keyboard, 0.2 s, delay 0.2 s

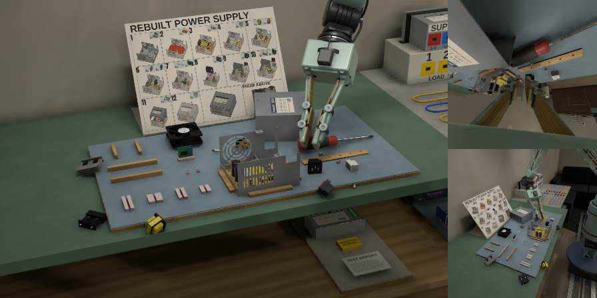R 183 745 1487, -29 67 -68, 92 -1 -40, 17. Base. Camera 816, -2 46 89, 100 3 0

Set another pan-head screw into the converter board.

> d7 f3 w5 i5 q12
